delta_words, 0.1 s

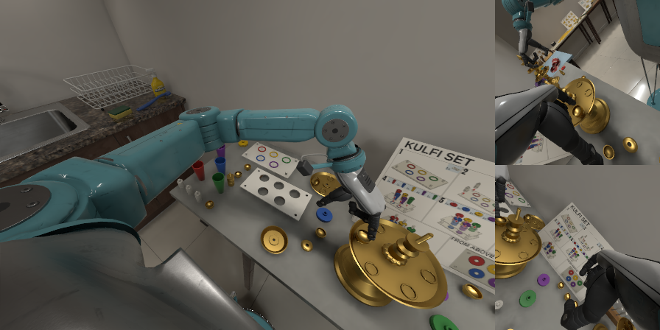R 480 285 -20, 0 100 0, 42 0 91, 34, tips 15 13 110, 15 81 111, 6 43 75. L 226 356 187, 0 100 1, -73 -1 68, 72, tips 15 12 123, 16 -106 124, 6 -43 75. Base. Head 36 44. Camera 538, 0 70 71, 100 0 0

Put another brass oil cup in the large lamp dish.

R right 0 close 1t500500499i500501500m500500500 L right 1 up 2 away 3 ccw 1 close 10t500490502i499506502m499500500 B500500500
